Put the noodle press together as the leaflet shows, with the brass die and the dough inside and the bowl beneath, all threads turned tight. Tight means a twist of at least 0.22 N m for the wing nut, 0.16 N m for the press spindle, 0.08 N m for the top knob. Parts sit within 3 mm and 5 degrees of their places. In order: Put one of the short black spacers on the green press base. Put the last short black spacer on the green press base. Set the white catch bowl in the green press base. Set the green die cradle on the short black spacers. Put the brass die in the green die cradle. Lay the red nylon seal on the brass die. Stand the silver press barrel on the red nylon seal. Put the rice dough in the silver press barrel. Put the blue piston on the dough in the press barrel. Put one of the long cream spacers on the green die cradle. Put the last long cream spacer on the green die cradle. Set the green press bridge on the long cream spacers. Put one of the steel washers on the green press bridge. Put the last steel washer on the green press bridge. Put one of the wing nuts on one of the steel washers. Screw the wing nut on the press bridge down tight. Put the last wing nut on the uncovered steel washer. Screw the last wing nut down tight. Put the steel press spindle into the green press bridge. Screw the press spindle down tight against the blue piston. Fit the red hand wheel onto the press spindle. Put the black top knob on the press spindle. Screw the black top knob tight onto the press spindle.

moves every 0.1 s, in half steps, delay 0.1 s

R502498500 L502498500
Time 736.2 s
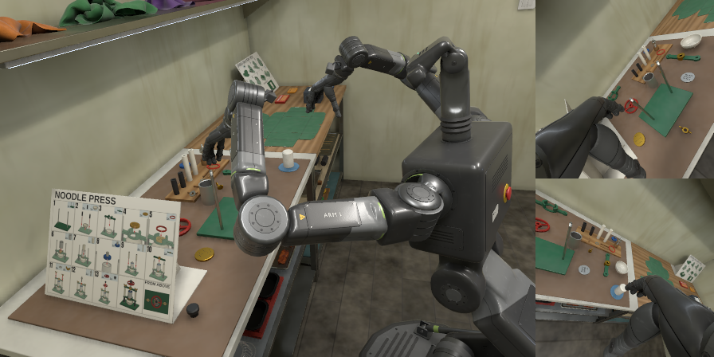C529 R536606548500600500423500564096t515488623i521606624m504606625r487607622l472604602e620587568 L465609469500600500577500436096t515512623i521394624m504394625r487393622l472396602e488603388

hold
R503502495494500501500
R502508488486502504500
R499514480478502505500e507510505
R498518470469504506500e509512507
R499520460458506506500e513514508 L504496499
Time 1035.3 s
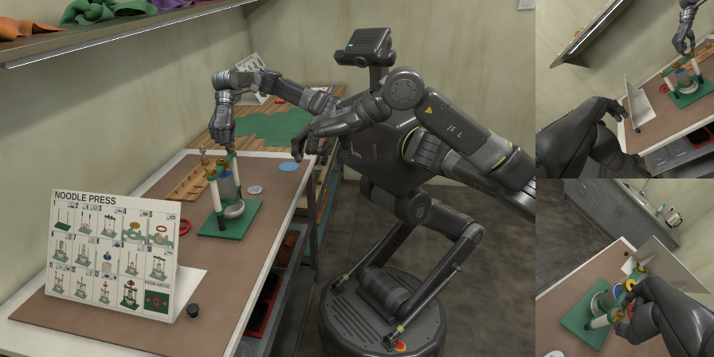C529 R455623531501600500479500402015t514525624i515567625m507544575r490540566l479539559e490594622 L519589423471596507593530477066t515494624i524413625m507412625r490459566l479461560e612598392

R500498500500540502500t503502501i499501501
R500498500500540502500
R500498502500538500500t504502500e509488505
R500498502500538500500i499501500
R500498500500540500500t505502500
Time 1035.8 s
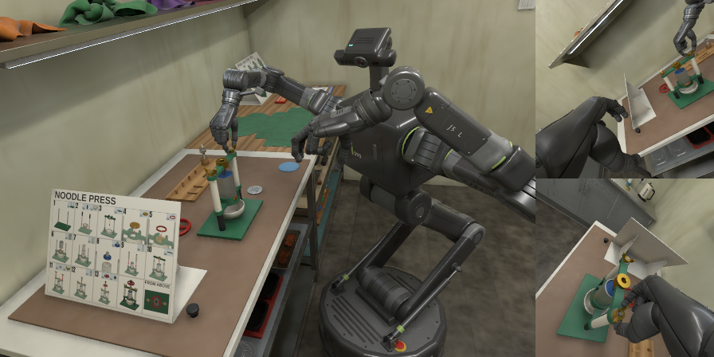C529 R456623531500600500447500415015t513526625i515568626m507544575r490540566l479539559e492593624 L519590423471595507593530477066t515494624i524413625m507412625r490459566l479461560e612598392

R500498500500538500500
R500498502500530500500t506503500
R500498502500520500500i499501499
R500498502500516500500
R500498500500514500500t507503499
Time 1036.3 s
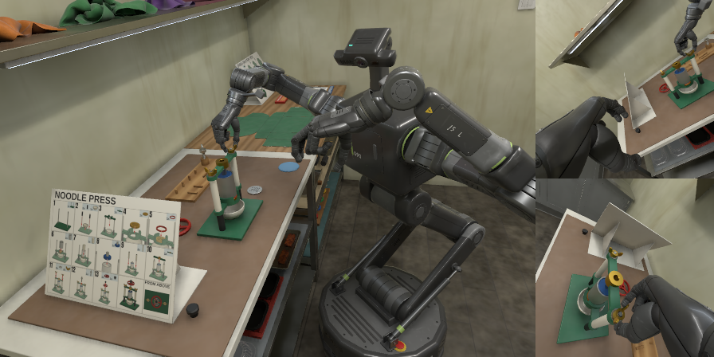C529 R455623531500600500428500431015t513525625i515568625m507544575r490540566l479539559e492591623 L519589423471595507593530477066t515494624i524413625m507412625r490459566l479461560e612598392

R500498500500514502500
R500498502500514502500t508504499i498500500
R500498502500514500500
R500498500500514500500t504505499i499499500m500500499
R500498500500516500500t503506499i500497499m500500497r500500498l500500498
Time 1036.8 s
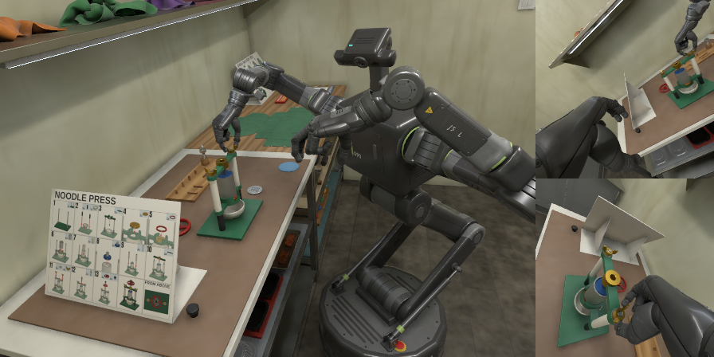C529 R455623531500600500420500440015t513525624i515568625m507544575r490540566l479539559e492589622 L519589423471595507593530477066t515494624i524413625m507412625r490459566l479461560e612598392

R500498502500516500500r500500497
R500498502500514500500t504505499m500500497r500500497l500500497
R500498502500516500500m500500497r500500497e501484492
R500498502500526500500
R501496504500534502500t506505500i499498500m500500498r500501498l500501499
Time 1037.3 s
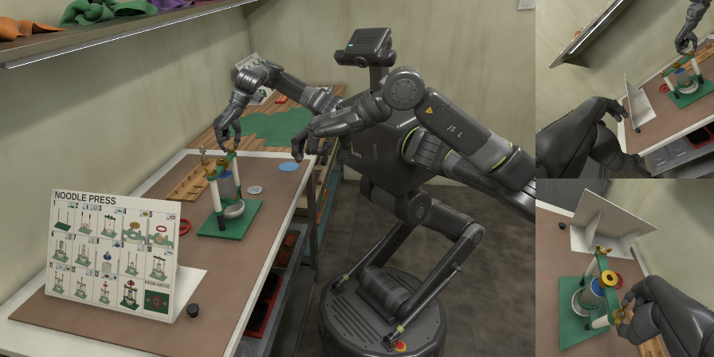C529 R456623530501600499413500450015t509526624i517567625m507544570r490540562l479539556e492587621 L519589423471595507593530477066t515494624i524413625m507412625r490459566l479461560e612598392

R501496504502530502500e492488485
R500498502500498500500e500500500
hold
hold
hold
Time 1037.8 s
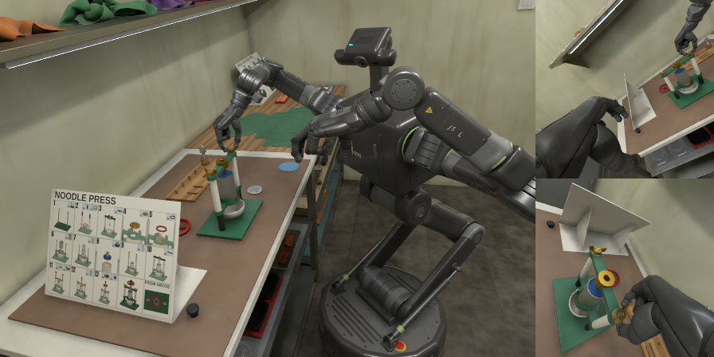C529 R456623530500600499410500457014t509526624i516567625m507544569r490541561l479540555e492585619 L519589423471595507593530477066t515494624i524413625m507412625r490459566l479461560e612598392

hold
R501498504500492500500i499497499
R501498504502484500500t506503500i499498500r500500501
R501498504502482500500t506499500i499502500m500500503r500500502l500500502
R501496504500486502500t504496500i499505500m500500505r500499505l501498503
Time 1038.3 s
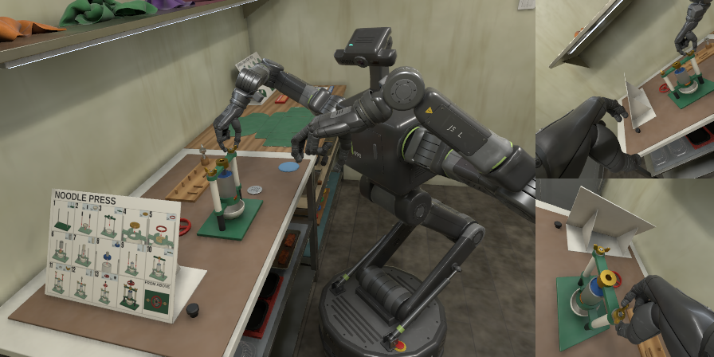C529 R455623531500600500413500450015t511526624i516567625m507544569r490541561l479540555e492586620 L519590423471595507593530477066t515494624i524413625m507412625r490459566l479461560e612598392

R500496502500492502500t504495500i499506500m500500505
Rt503495500i499506500r500500502l500499502
Rt503496500i499504500r500500501
Ri499501500
Ri500499500
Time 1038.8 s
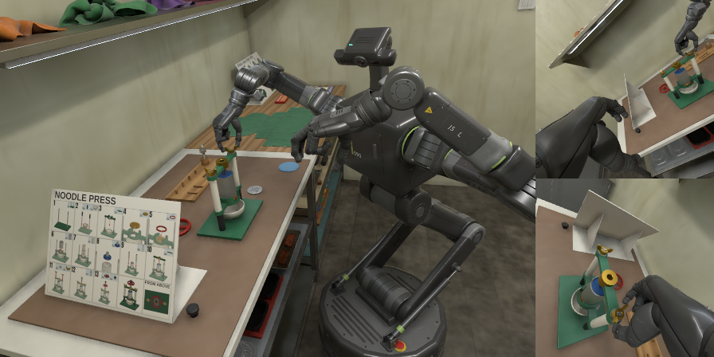C529 R455623531500600500416500446024t515520624i515574625m507544574r490540566l479538559e492587621 L519589423471596507593530477066t515494624i524413625m507412625r490459566l479461560e612598392

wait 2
R504500499t500501501
hold
Rt500502500
hold
Rt499502499
hold
R500488502
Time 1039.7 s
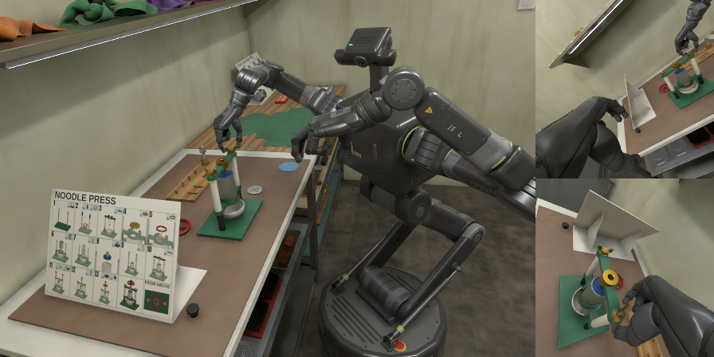C529 R456623531500600500416500446023t515520624i515573625m507544574r491540566l479539559e492587621 L519589423471595507593530477066t515494624i524413625m507412625r490459566l479461560e612598392

R499470506
R487468524
R469488555
R466508561500500498500
R479508537
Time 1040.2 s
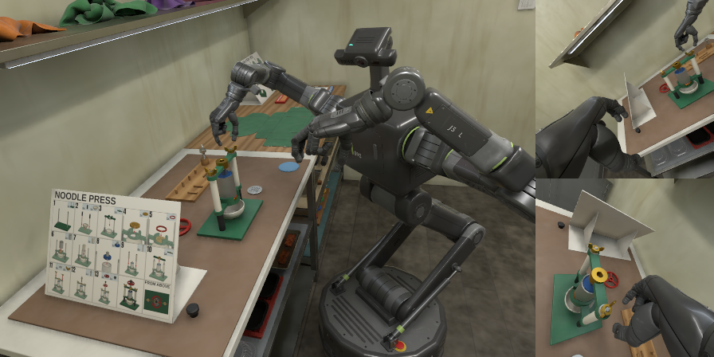C529 R451619538500600500416500446022t515521624i515573625m507544574r491540566l479539559e493589624 L519590423471595507593530477066t515494624i524413625m507412625r490459566l479461560e612598392

hold
hold
hold
hold
Rt500496501i500505501m499500504
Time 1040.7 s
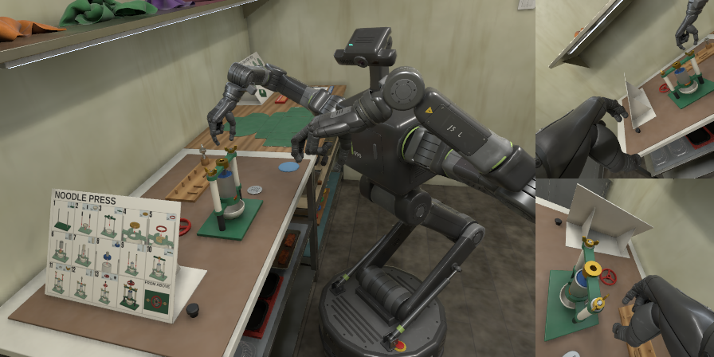C529 R450620540500600500416500446022t515521624i515573625m507544574r491540566l479539559e494593626 L519590423471595507593530477066t515494624i524413625m507412625r490459566l479461560e612598392

Rt500486502i502515502m498505522
R502498502t500475501i504522501m497528544
Rt501473498i506523498m500552544
Rt501480497i504515498m501552527
Ri505510498m501536507
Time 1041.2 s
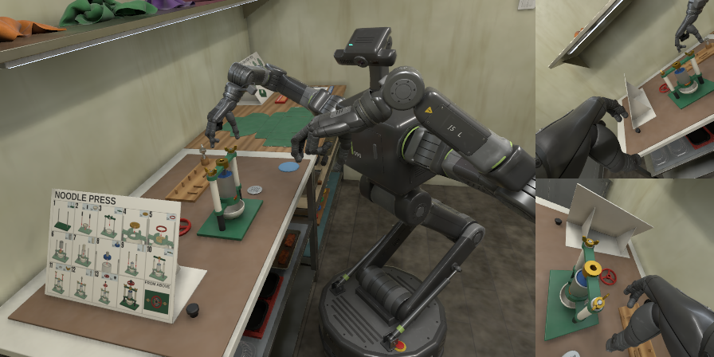C529 R450620540500600500416500446080t515494625i520599626m505580623r491540566l479539559e494593626 L519589423471595507593530477066t515494624i524413625m507412625r490459566l479461560e612598392

Rt500496499i503505499m501517500
hold
R499500504t500502501i500497501m501497500
R481506527500494500500t500508501i500491501m500489500
R461514554500490500500t500512501i500489501m500488500
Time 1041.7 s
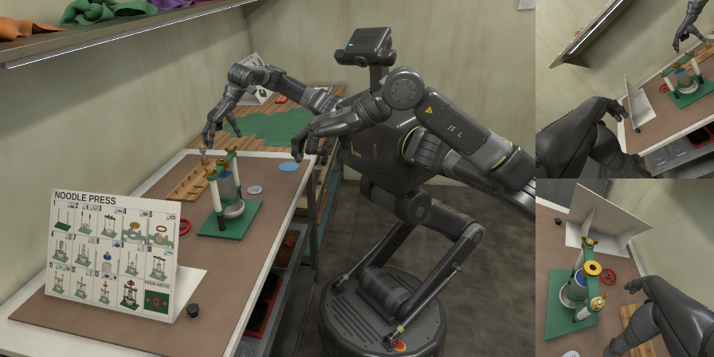C529 R449620541500600500416500445096t515489623i524604625m506603626r491540566l479539559e495593626 L519589423471595507593530477066t515494624i524413625m507412625r490459566l479461560e612598392

R448522576498486500500t500514501i500489500m500489500
R439526587498484500500i500490500m500488500
R440528591500482500500t500504499i500489500m500488500
R440530591500482502500t500502498i500489500m500488500
R442534591500482502500t500508500i500489500m500495500
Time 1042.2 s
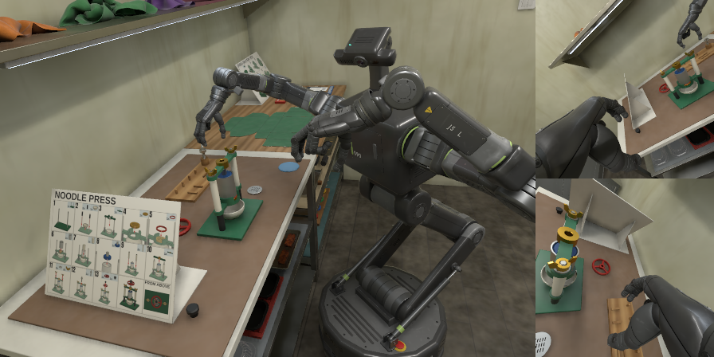C529 R435627561500600500425500434065t515504625i524585626m506583626r491540566l479539559e499604633 L519589423471595507593530477066t515494624i524413625m507412625r490459566l479461560e612598392

R444534590500484500500t500510500i500495500m500495500
R448534592502484500500t500511500i500496500m500496500
R450536594502482502500t500499500m500498500
R453536595500482502500t500501499i500496499m500496499r500500498l500501499
R457534597500482502500t500503500i500499500m500499500r499500500l500501501
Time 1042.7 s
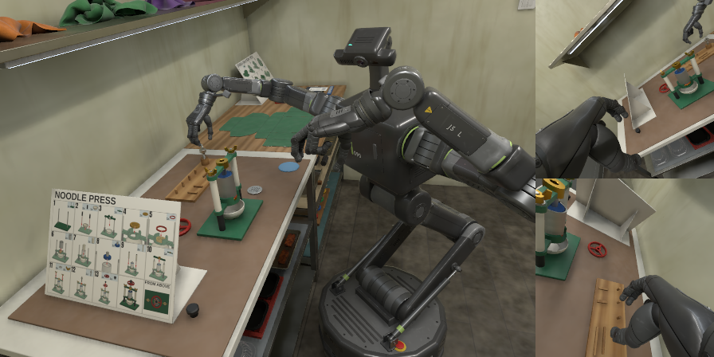C529 R420637585500600500436500423048t515513625i524576626m506576626r491540566l478539559e501609636 L519589423471595507593530477066t515494624i524413625m507412625r490459566l479461560e612598392

R463534598500482502500t500504500i500498500m500498500l501500500
R467536599502484500500t500505500m500499500r500501499l501500499e481490482
R473538601502488500500t500501500i500500499m500501500r500500501l501500500e479490481
R479540598t500501500i500501500r500500501l500500501e477494479
R488544576500498502500e484502484
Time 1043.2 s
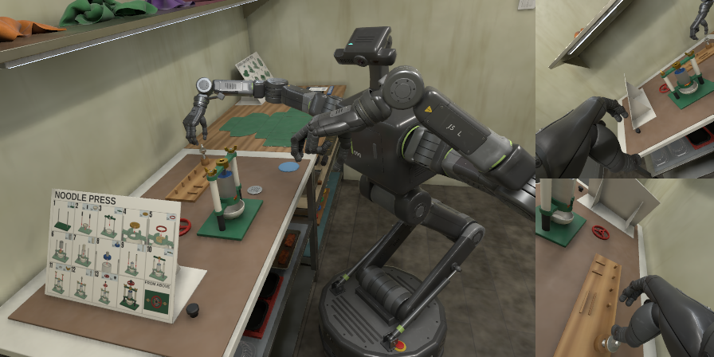C529 R411647611501600500446500416042t515518625i524574625m506574625r490540565l479539559e497608632 L518589423471595507593530477066t515494624i524413625m507412625r490459566l479461560e612598392

R493544549e489504491
R499526522
hold
R502496500
hold
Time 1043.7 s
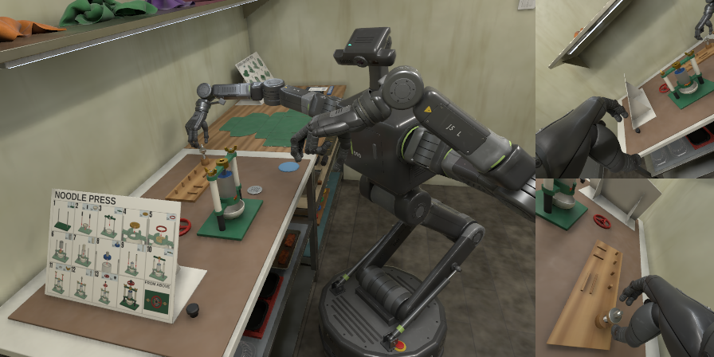C529 R409655621500600499447500415042t515518625i524575625m506575625r490540566l479539560e495608630 L518589423471596507593530477066t515494624i524413625m507412625r490459566l479461560e612598392

hold
R502514498
R502530498
R502538500
R502532500
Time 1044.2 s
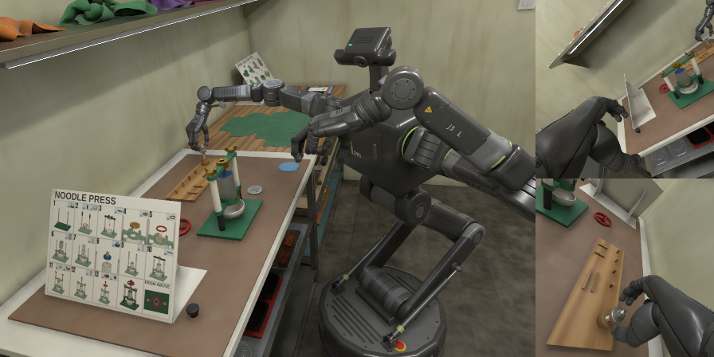C529 R409659620500600500446500416042t515518625i524575625m506575625r490540566l479539560e495609630 L518589423471596507593530477066t515494624i524413625m507412625r490459566l479461560e612598392

R502518500
hold
R502496498
Rt500503500i500497500m500497500
Rt500506500i500495500m500495500
Ri500495500m500495500
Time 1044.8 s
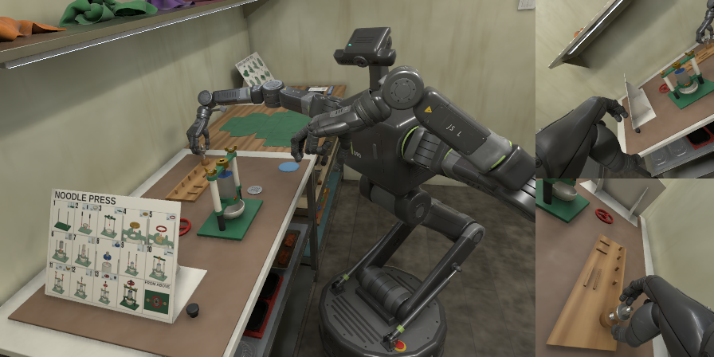C529 R409663621500600500446500416041t515518625i524574625m506575625r490540566l479539560e495611630 L518589423471596507593530477066t515494624i524413625m507412625r490459566l479461560e612598392

Rt500505500i500495500m500495500
Rt500505500i500495500m500495500
Rt500505500i500495500m500495500
Rt499505500i500495500m500495500
Rt499500500i500499500m500495500
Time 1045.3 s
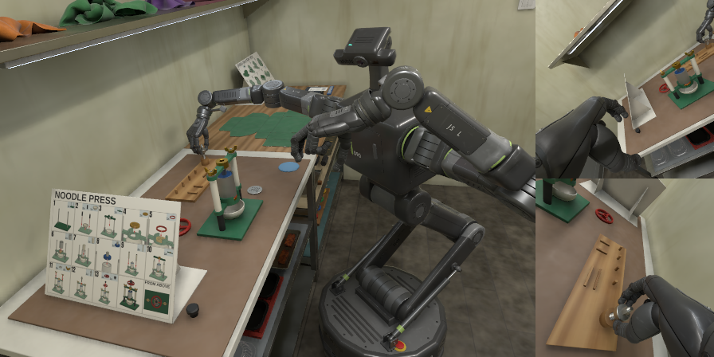C529 R409663620500600500447500416026t515526625i524567626m506567625r490540566l479539560e495611630 L518589423471596507593530477066t515494624i524413625m507412625r490459566l479461560e612598392

Rt500507498i500497499m500498499r500500499l500500499
Rt501515496i499494498m500496497r500500497l500500497
Rt502520494i499492497m500493496l501500497
Rr500500497
Ri499491497m500491497r500500497l501501497
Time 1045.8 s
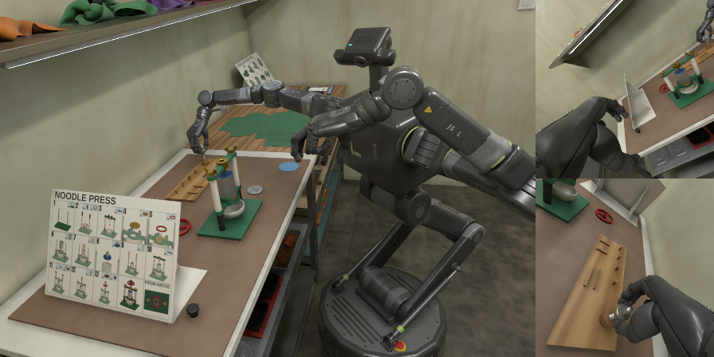C529 R409663620500600500447500415023t515527624i524565625m506565625r490540564l479539557e495611630 L518589423471596507593530477066t515494624i524413625m507412625r490459566l479461560e612598392

hold
Rr500500497
Rr500501497l500500498
hold
Rr500501497l500501498
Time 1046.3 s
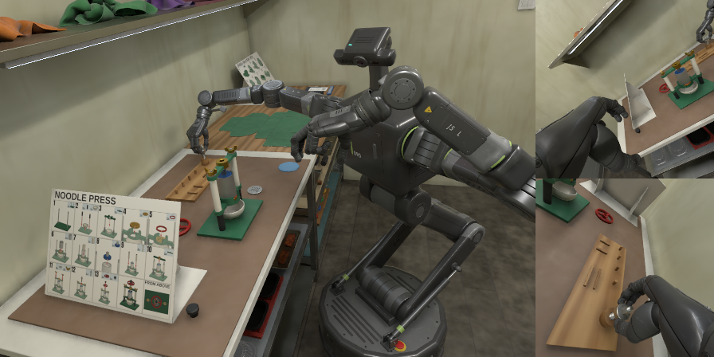C529 R409663621500600500447500416022t515528624i524565625m507565625r490540559l479540554e495611630 L518589423471596507593530477066t515494624i524413625m507412625r490459566l479461560e612598392

R502494498
hold
Rt502517495r500501499l500501499
hold
hold
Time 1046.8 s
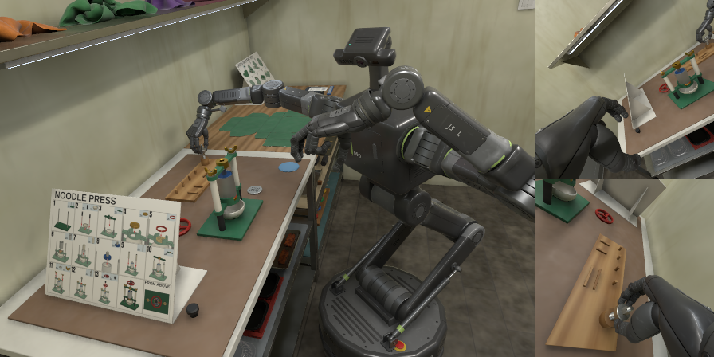C529 R409663620500600500447500416022t516528624i524565625m507565625r490542557l478542552e495611630 L518589423471596507593530477066t515494624i524413625m507412625r490459566l479461560e612598392

R502482498r499501499
R502468498
R502452498
R503442495
R513438474
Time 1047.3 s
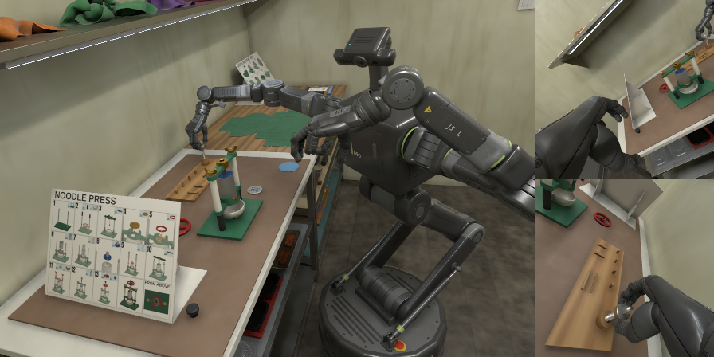C529 R409656620500600500447500415022t516528624i524565625m507565625r490543556l478542551e495610630 L518589423471596507593530477066t515494624i524413625m507412625r490459566l479461560e612598392

R523442448
R532444427
R536444412500498500500
R538446406500488500500
R537448404500476500500
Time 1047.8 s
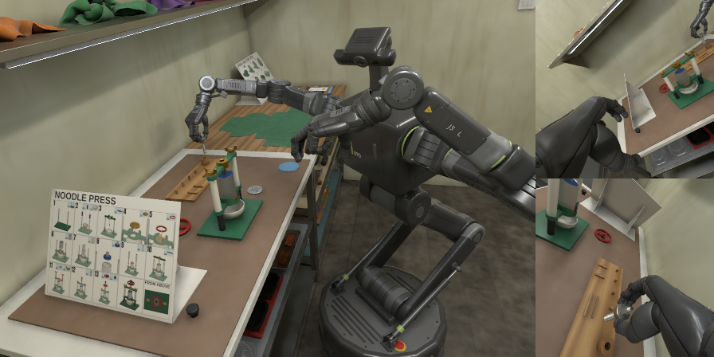C529 R415642604500600500448500415022t516528624i524565625m507565625r489543556l478542551e500609635 L519589423471596507593530477066t515494624i524413625m507412625r490459566l479461560e612598392

R535450404500468500500e488476486
R535448402500466498500e481466478
R531446405500468498500
R529446405500468500500
R525442404498468500500
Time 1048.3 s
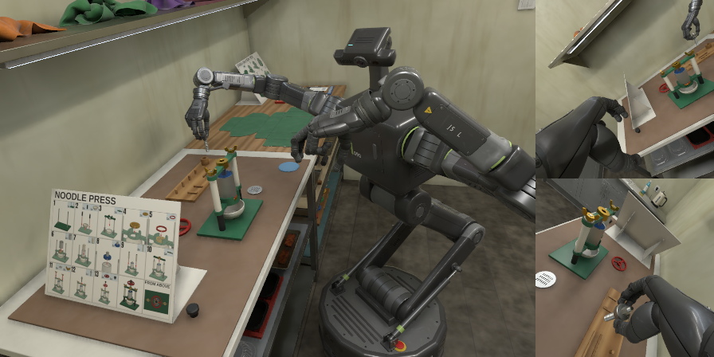C529 R424629579500600501473500404022t516528624i524565625m507565625r489543556l478542551e496603631 L518590423471596507593530477066t515494624i524413625m507412625r490459566l479461560e612598392

R525444406498468500500
R527446405500468500500e467458452
R531450405500468500500e469458450
R535452404500468500500e473462449
R540454406498468498500e475464447
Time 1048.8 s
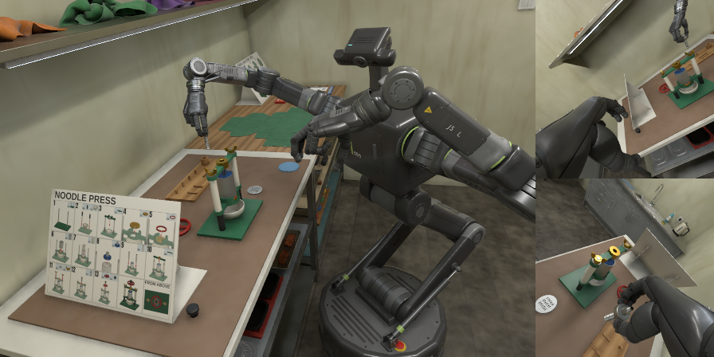C529 R431616554499600500502500400022t516528624i524565625m507565625r489543556l478542551e488594620 L518589423471596507593530477066t515494624i524413625m507412625r490459566l479461560e612598392

R542458405498468498500e476466445
R544460405500468500500e475466439
R545462405500468500500e477470437
R545466403500468500500e478472430
R545470403498468500500e480474428
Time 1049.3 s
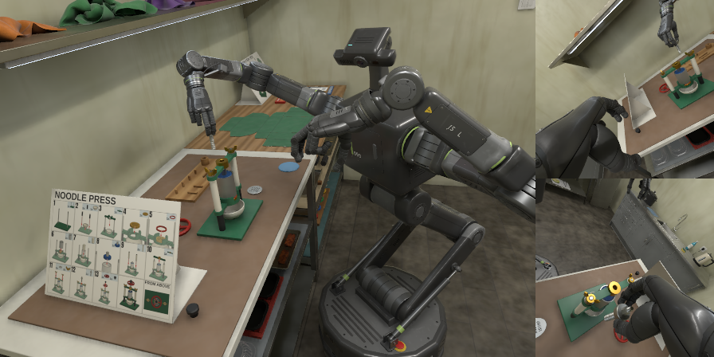C529 R442606529500600500531500405022t516528624i524565625m507565625r489543556l478542551e482585604 L519589423471596507593530477066t515494624i524413625m507412625r490459566l479461560e612598392

R544478409498472500500e482478430
R535492433500482500500e489488451
R523508461500492500500e495498476
R510510484
hold
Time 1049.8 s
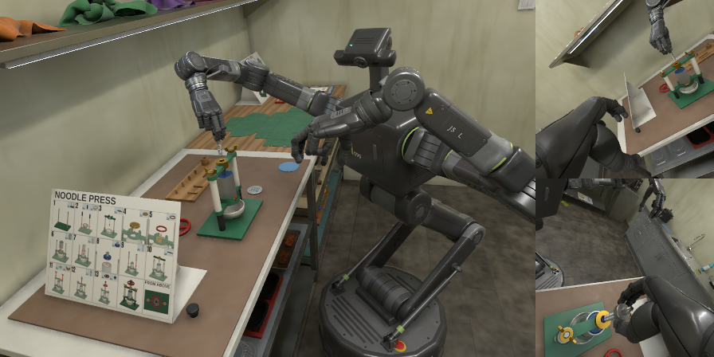C529 R450605511500600501547500412022t516528624i524565625m507565625r489543556l478542551e478580590 L519590422471596507593530477066t515494624i524413625m507412625r490459566l479461560e612598392

hold
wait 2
R502496502
hold
R503498506
hold
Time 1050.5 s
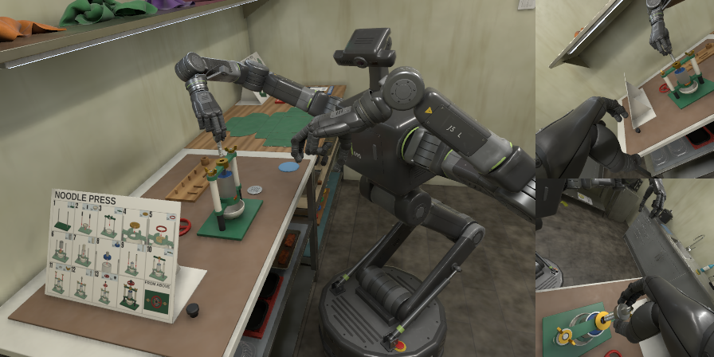C529 R450605511500600500547500412022t516528624i524565625m507565625r489543556l478542551e478580590 L519590423471595507593530477066t515494624i524413625m507412625r490459566l479461560e612598392

hold
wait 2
R502502502
R500506502498500500500
R500510502
R500510502496500501500
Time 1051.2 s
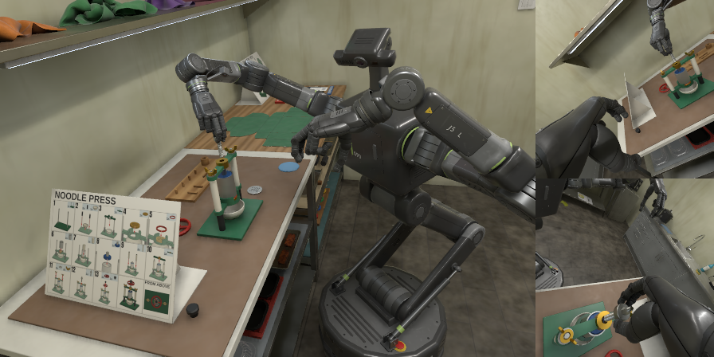C529 R450606512500600500547500411022t516528624i524565625m507565625r489543556l478542551e478581591 L519590423471595507593530477066t515494624i524413625m507412625r490459566l479461560e612598392

R502508502
R502508502
R502508502t503517495i498491498
hold
R502500502
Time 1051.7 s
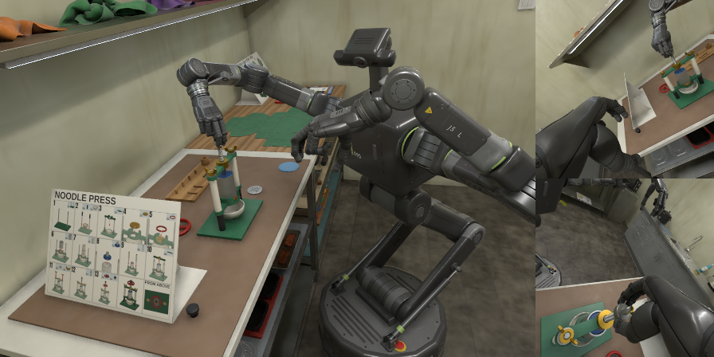C529 R450609512500600498546498411022t516528624i524565625m507565625r489543556l478542551e478583593 L519590423471596507593530477066t515494624i524413625m507412625r490459566l479461560e612598392

hold
hold
R502500502500540500500
R502500502500582500500e531484560
R503500504500602498500
R503500504500602498500e544468553
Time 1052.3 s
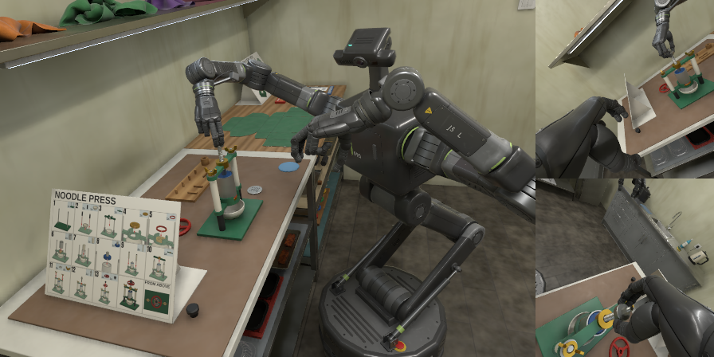C529 R450609512499600499512499401022t517527624i524565625m507565625r489543556l478542551e481582599 L519589423471595507593530477066t515494624i524413625m507412625r490459566l479461560e612598392

R503500504500602498500
R503500504500602498500e547444516
R503500504500600500500e538444497
R505500503500600500500e516464482
R505500503500600500500e489488465
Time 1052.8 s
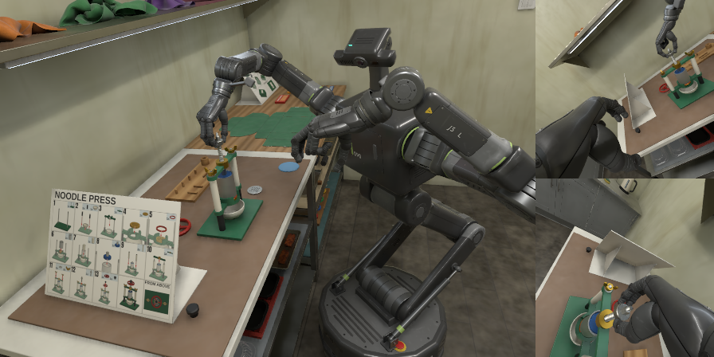C529 R450610512500600499430499429022t517528624i524565626m507565625r489543556l478542551e491571606 L519590423471596507593530477066t515494624i524413625m507412625r490459566l479461560e612598392

R502500502500602498500e477492447
R502500502500602498500e481482432
R504500501502598500500t501517495
R504500501502568500500
hold
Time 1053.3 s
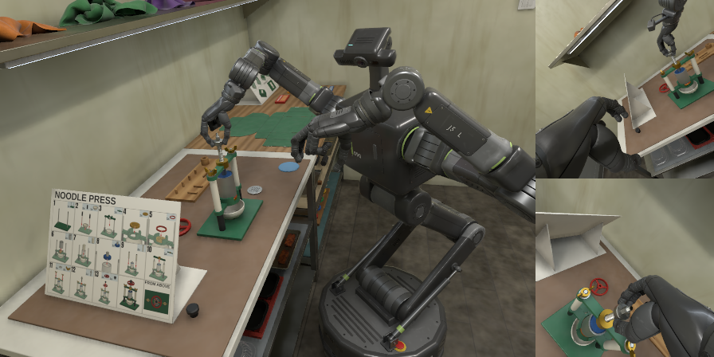C529 R450610512499600498400499507022t517528624i524565626m507565625r489543556l478542551e488566592 L519590423471596507593530477066t515494624i524413625m507412625r490459566l479461560e612598392

hold
hold
hold
R502498502502502500500t501509498i499495499m499495499
R500496500504502499500t500501500i500499500m500499500
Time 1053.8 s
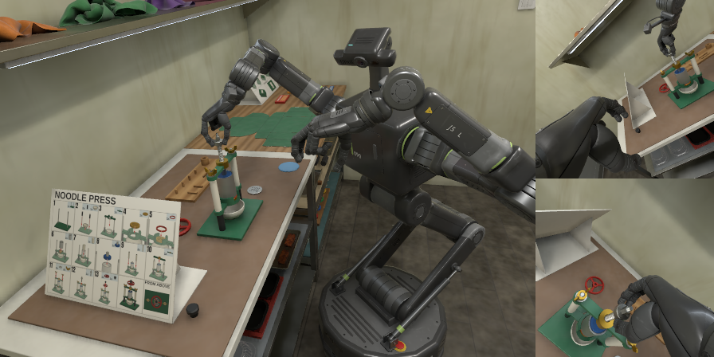C529 R450610512499600498401500513022t516528624i524565626m507565625r489543556l478542551e488564589 L519590423471595507593530477066t515494624i524413625m507412625r490459566l479461560e612598392

R500496500504502497500t500499500i500501500m500501500
Rt500499500i500502500m501502500
Rt500499500i500502500
Rt500498500i500503500m500502500
Rt500496500i500504500m500504500
Rt500497500
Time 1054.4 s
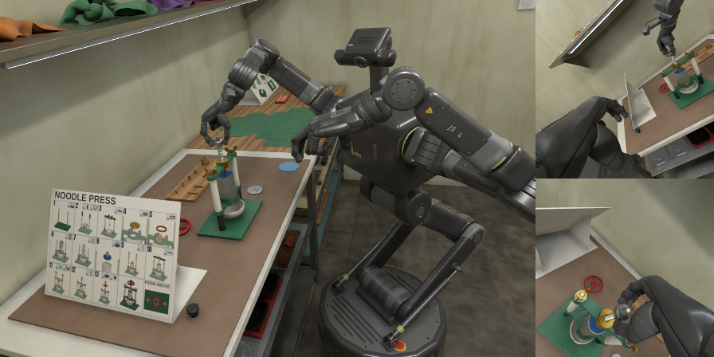C529 R450609512500600500401500514028t516525625i524568626m507568626r489543556l478542551e488564587 L519590423471595507593530477066t515494624i524413625m507412625r490459566l479461560e612598392

Rr500500503l501498503
Rr500499504l500499503
R501500504m499500500r500498507l501498505
Rt499500500r500500504l500499503
Rr500501503
